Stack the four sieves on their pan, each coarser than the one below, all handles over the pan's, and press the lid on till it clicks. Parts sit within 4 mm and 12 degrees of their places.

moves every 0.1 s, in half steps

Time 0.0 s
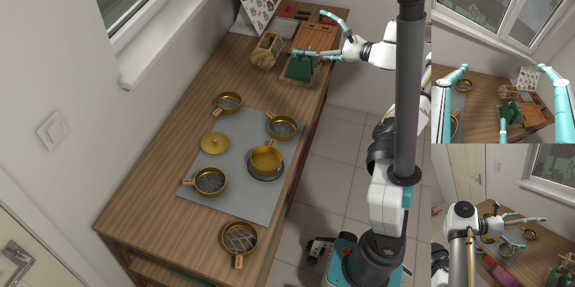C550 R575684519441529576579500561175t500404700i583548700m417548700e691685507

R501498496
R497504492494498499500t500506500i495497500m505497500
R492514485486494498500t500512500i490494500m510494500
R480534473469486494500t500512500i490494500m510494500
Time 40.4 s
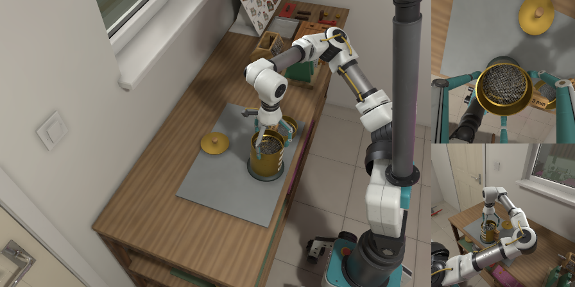C550 R531750456501600500554500584120t500437699i558536699m442536699e592689519

R500468498t500489500i507503500m493503500
R504442501500498502500t500484500i511505500m489505500
R513410520502494502500t500485500i512505500m488505500
R526390544501486506500i507503500m494503500e551474511
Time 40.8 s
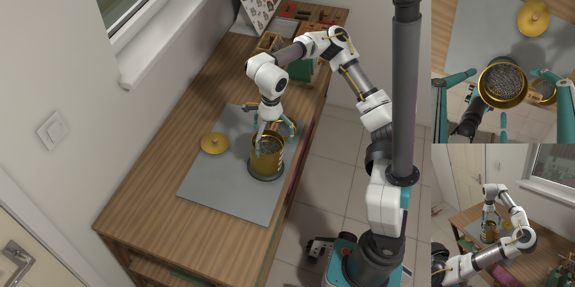C550 R531743457500600500553500584146t500422699i568540700m431541700e593686518

R542386575506476515500i501500500m499500500e585482530
R557394597510466528500t500500501i499499500e615498547
R571420615521462537500e641518558
R575450624529460540500e655540562
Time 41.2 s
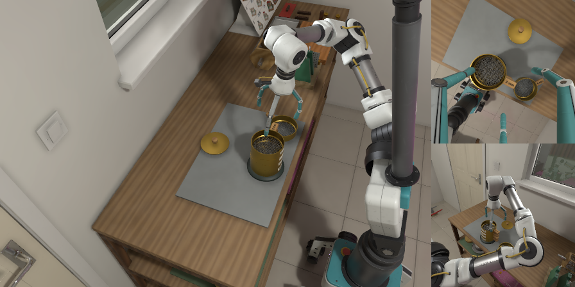C550 R538726471487599504539502592149t500419700i570541700m430541700e610684524

R573496626534460531500
R566538620534460519500
R552584602526460500500
R539616582516460484500
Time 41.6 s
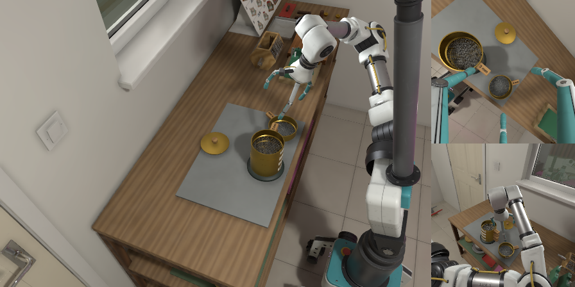C550 R548729492471594516518489598148t500420700i570540700m430541700e631695533

R524636560503458468500e539578526
R514646544492458458500e516564518
R506638529484460455500
R502626516480466459500
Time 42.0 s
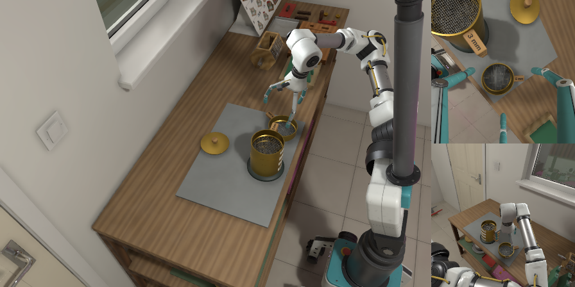C550 R552752501487599509492490599148t500420700i570540700m430541700e635706536

R499600508484474471500
R500574502490484484500
R500542500495490493500
R500518498498496498500
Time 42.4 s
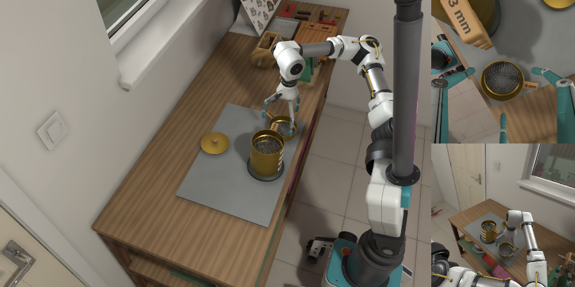C550 R553767502500600500480499598148t500420700i570540700m430541700e632711537

R500504498
hold
hold
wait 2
R501520494t500499500i501500500m499500500
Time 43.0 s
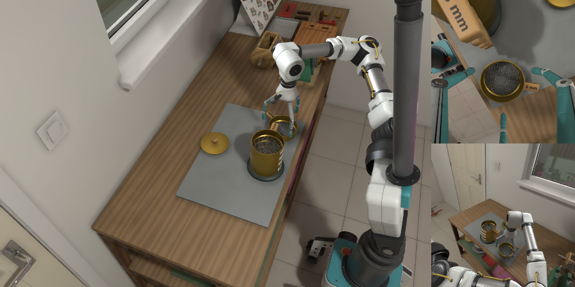C550 R553768502500600500479500598148t500420700i570540700m430541700e632712537

R501542492t500502500i498499500m502498500
R501556492t500508500i493496500m507496500
R501552494t500511500i490494500m510494500
R503534496t500511500i490494500m510494500
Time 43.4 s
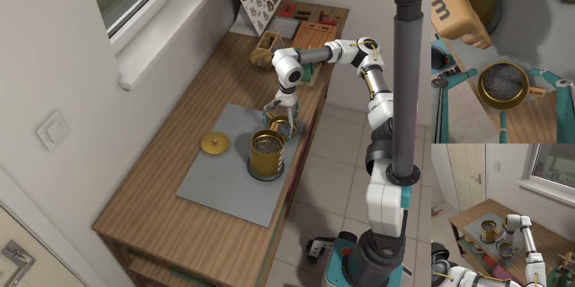C550 R553775501500600500479500598134t500427700i564537700m436537700e632715538

Rt500511500i490494500m510494500
Rt500511500i490494500m510494500
Rt500511500i490494500m510494500
Rt500511500i484490500m516491500
R500498498t500525499i466480498m534481498
Rt500537496i451471492m548472492
Rt500537496
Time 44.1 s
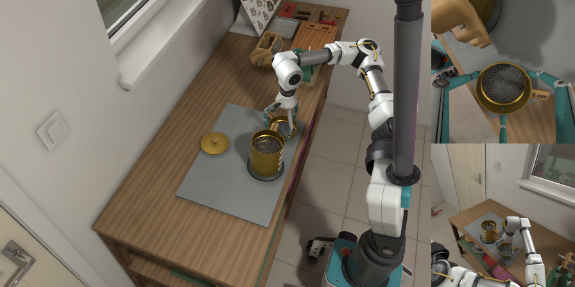C550 R553777501500600500479500598114t500437699i555533699m445532699e633715538

R500484498
R501458496e502484498
R499422496500506500500i452470492e497470495
R499384492500514500500
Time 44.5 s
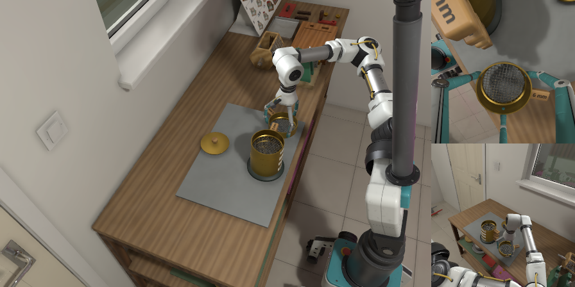C550 R553771501500600500481500598114t500438699i555533699m445532699e632713538

R496356487500526500500
R495340481502538500500
R492336473502548500500e461430478
R487336462502554500500e454420471
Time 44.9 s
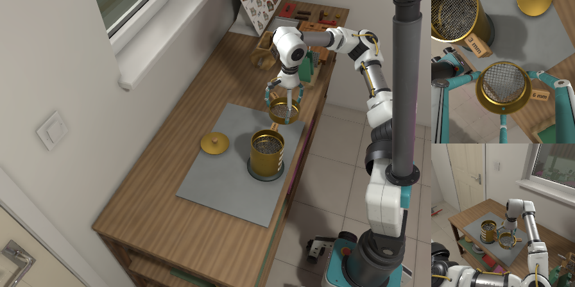C550 R551746498500600500502500600114t500438699i555533699m445532699e628704535

R481342447500556500500e455404461
R472352427500558500500e450394451
R463378404500558500500e439398443
R452412380502558500500e428412439
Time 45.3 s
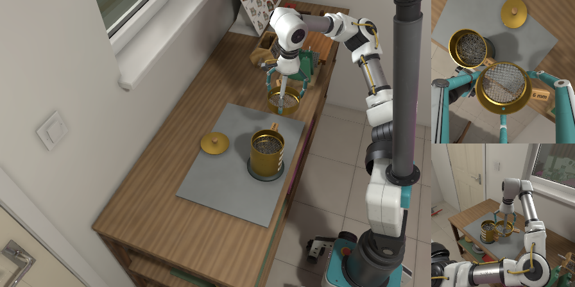C550 R547723487500600500534500594114t500438699i555533699m445532699e619687528

R444458365502556500500e420432440
R441504358500556500500e419450444
R446538367500552500500
R455562387500544502500
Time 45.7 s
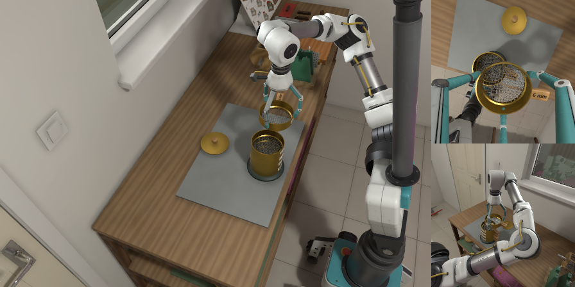C550 R537724465501600501561499580114t500438699i555533699m445532699e605676518

R466568414500530502500
R480564445498518502500
R490548468i453469492m548473492
R498532486
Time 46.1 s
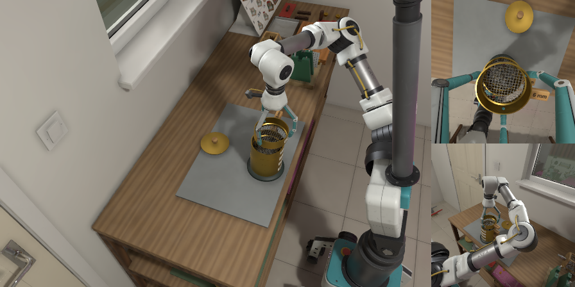C550 R533734456500600500569500573114t500438699i556533699m446533699e598677515

R499518494
R501510496
hold
hold
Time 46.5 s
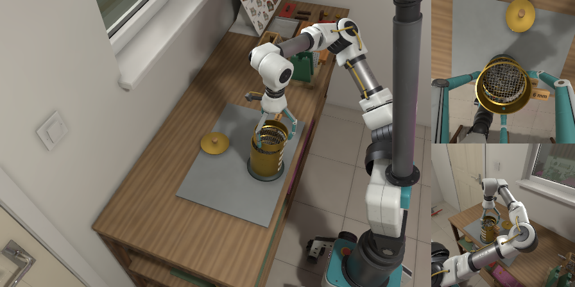C550 R533736456500600500569500573114t500438699i556533699m446533699e598678515

hold
R500498498
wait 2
R499498496
R495500495
R490502497i453471492m546472492
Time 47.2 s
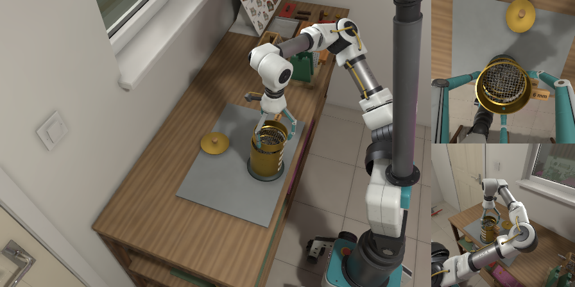C550 R532737456500600500569500573114t500438699i556533699m446533699e597678515

R488504496
R490506497e493500495
R494508497t500535497i452470492
R498508498
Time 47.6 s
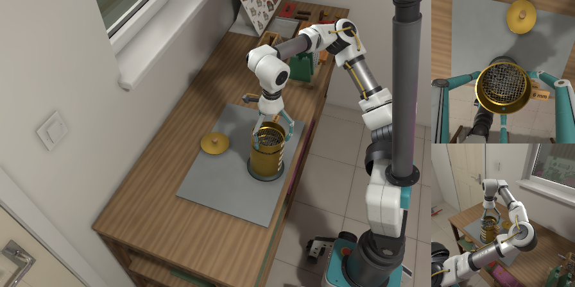C550 R531738456500600500569500573114t500438699i555533699m446533699e596678515

R500510498
R502512498
R503512496
R503512496
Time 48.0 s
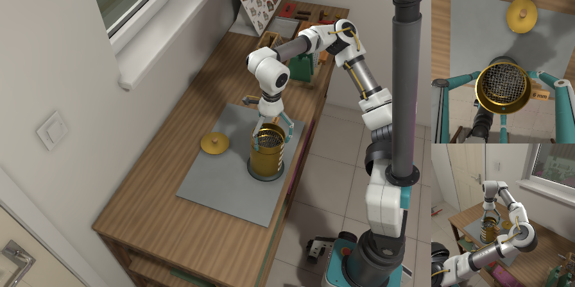C550 R531741456500600500569500573114t500438699i555533699m446533699e596679515

R501512496
R500512498
R500512498
R500496498
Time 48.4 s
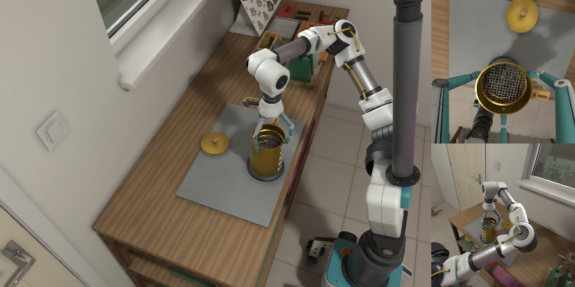C550 R531742456500600500569500573114t500438699i556533699m446533699e596680516

R500496498
hold
hold
hold
hold
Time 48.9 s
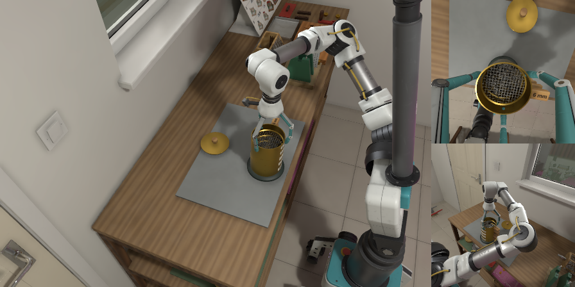C550 R531742456500600500569500573114t500438699i556533699m446533699e596680515

R500500498t500527499i464477496m536479496
Rt500509500i488492500m512493500
Rt500499500i501500500m499500500
Rt500499500i501501500m499500500
R501496496t500498500i501501500m499501500
R503492496t500501500m501500500
R503476496t500497500i502501500m498501500
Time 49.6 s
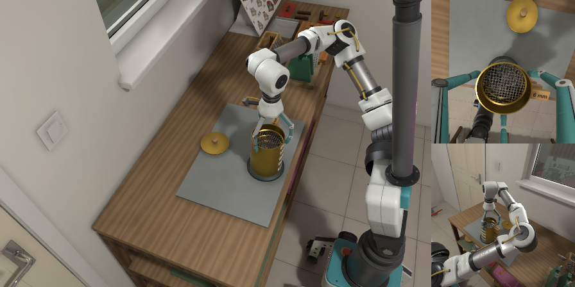C550 R531741456500600500569500573120t500435699i558535699m444534699e596680516

R500460498t500497500i503501500m497502500
R494440501m497501500
R485428506501500504500t500505500i497497500m503497500
R463432521502500512500t500512500i491494500m509493500e508480489
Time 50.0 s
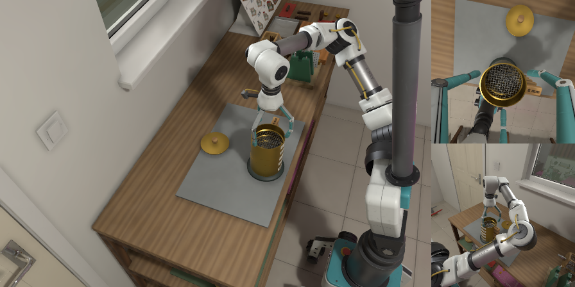C550 R529732457499600500569501573120t500435699i559534699m443534699e596677514

R440444538505500525500t500514500i489493500m511493500
R422462550509502538500t500513500i489494500m511493500
R413480556511502548500t500513500i489494500m511494500
R411494558511502552500t500512500i489494500m511494500
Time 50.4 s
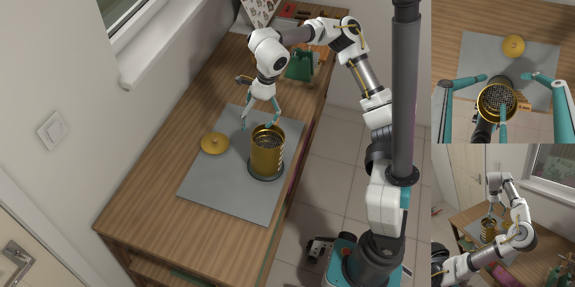C550 R515727465479598505568511572085t500454699i544526699m457525699e599676514

R409506558511500548500t500512500i489494500m511494500
R407520557509500536500t500510500i490494500m510494500e505526521
R407534556509500523500t500504500i490494500m504497500e486524510
R412548552506502513500t500503500i496498500m504498500
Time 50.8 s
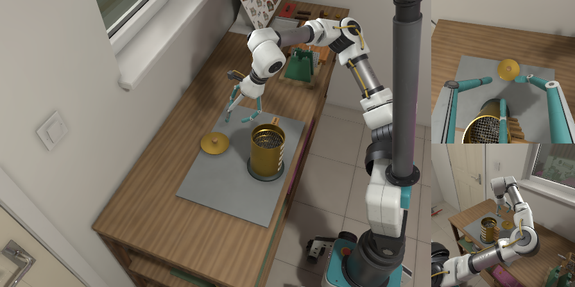C550 R499730476461592509565521573061t500464699i532518699m467519699e600679518

R416562549505502509500i496498500m503498500
R425576544503502505500t500507499i493496498m509495498
R434586539502502500500t500501500i499499500m501499500
R443594532500502488500t500505499i493496499m507496499
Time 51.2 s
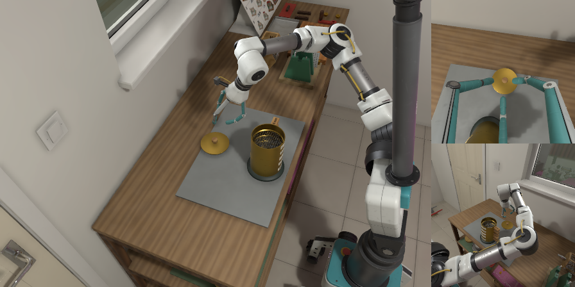C550 R487742483460591511566520573051t500468699i527516698m473516699e594685518

R452600527495502475500t500497501i503501501m497502501
R459602520490502460500i502501501
R466598515487502450500
R475586509485500447500
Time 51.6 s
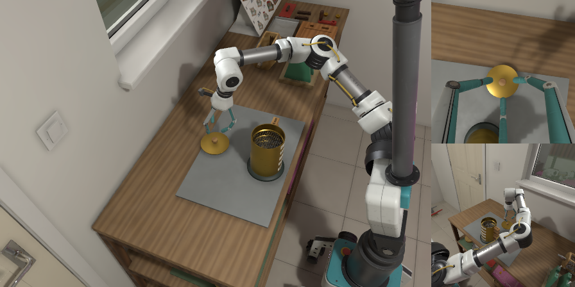C550 R481759487481598506570509571055t500466699i529517699m471517699e581693514

R483574504486500454500
R492558499490500468500e433540458
R498542498495500481500
R500524498
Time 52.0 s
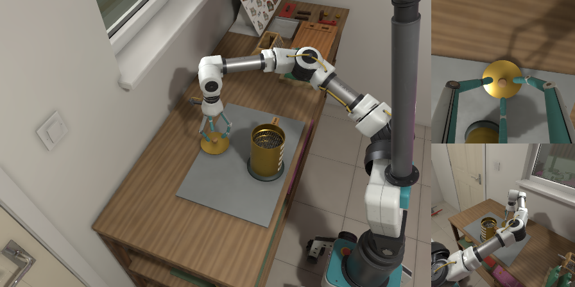C550 R481769487500600500571500571055t500466699i529517699m471517699e569700507

hold
hold
hold
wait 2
R499508494504500499500t500502500i498499500m502499500
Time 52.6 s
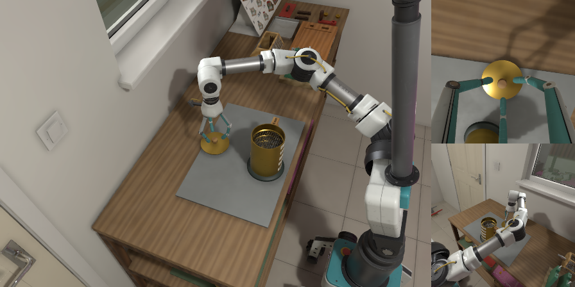C550 R481771487500600500571500571055t500466699i529517699m471517699e568700507

R499520492507500497500t500508500i493496500m507496500
R497526492t500512500i490494500m510494500
R499524494t500512500i490494500m510494500
R501516496t500512500i490494500m510494500
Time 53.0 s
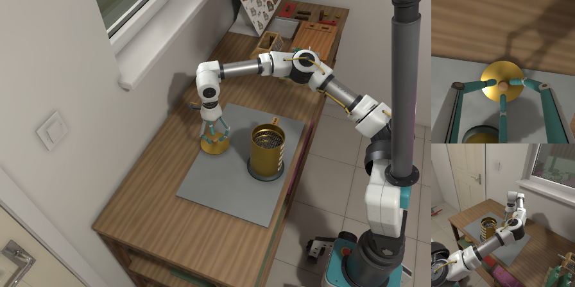C550 R480774487502600503571497571033t500478699i520511699m480512699e567702505

Rt500501500i498499500m501499500
Rt500509497i488493496m511493496
Rt500520492i474485488m525485489
Rt500533486i461477479m539478480
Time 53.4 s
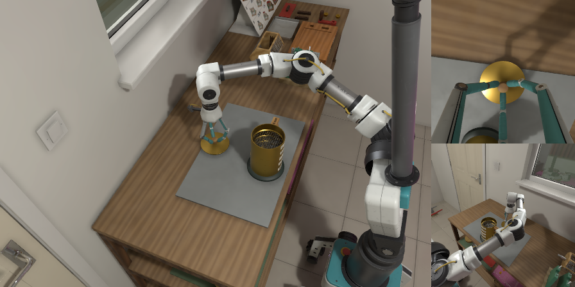C550 R480775487502600503571497571020t500484698i514508699m485508698e567702505

Rt500532486i460478478m540477479
Rt500531487
hold
Rt500530488
hold
R503496496
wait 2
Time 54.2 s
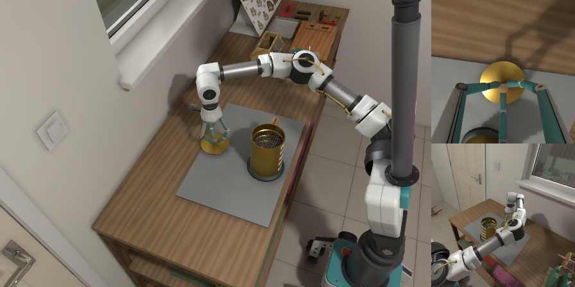C550 R480775487502600503571497571017t500486697i513508698m486508698e567702505

hold
R503472496
R505444497
R509404491
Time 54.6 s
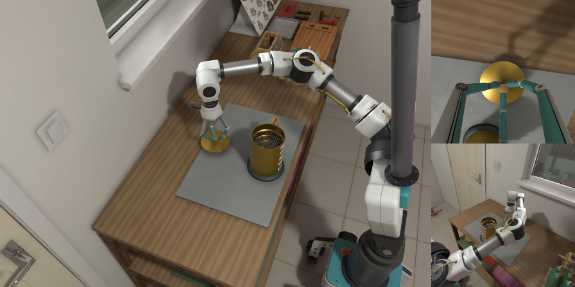C550 R481772487502600503571497571017t500486697i513508698m486508698e567701505

R518376486
R531358478
R547352470
R564356461
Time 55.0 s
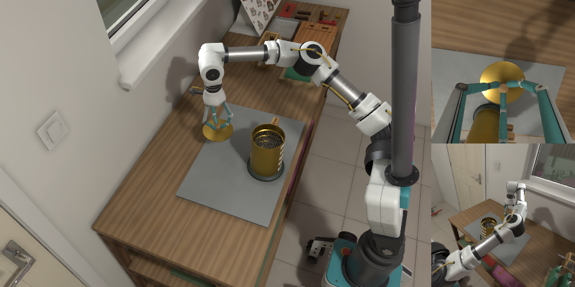C550 R486749483501600503571497571017t500486697i513508698m486508698e570692503

R577364452e545432498
R592378446e554436506
R603388440498500500500t500529488i460478478m540477478e561442513
R614404433e564450517
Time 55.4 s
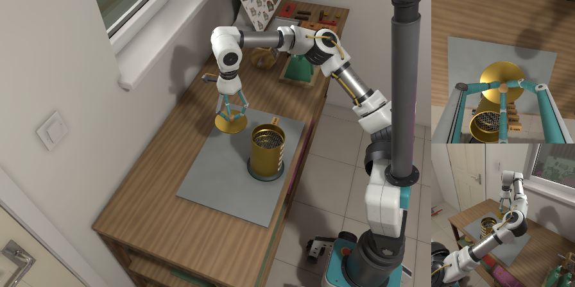C550 R498731476501600503571497571017t500486697i513508698m486508698e579680504

R623418429
R630438426
R630456424
R621482428
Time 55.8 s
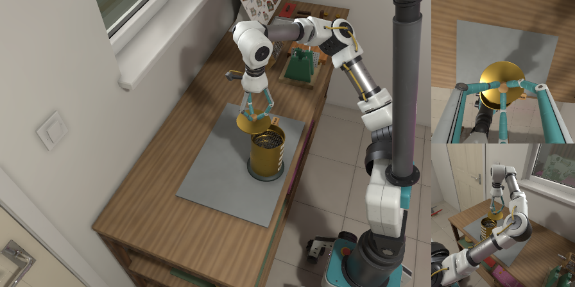C550 R521720463500600502571498571017t500486697i513508698m486508698e590674508

R606504438e545496525
R575524456e533504523
R544534472
R522532485
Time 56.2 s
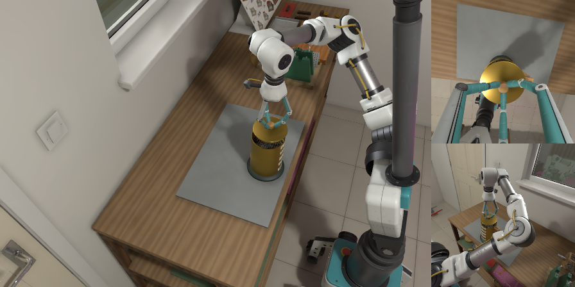C550 R532723456501600502571498571017t500486697i513508698m486508698e597673511

R509524493
R503514496
hold
R501502496
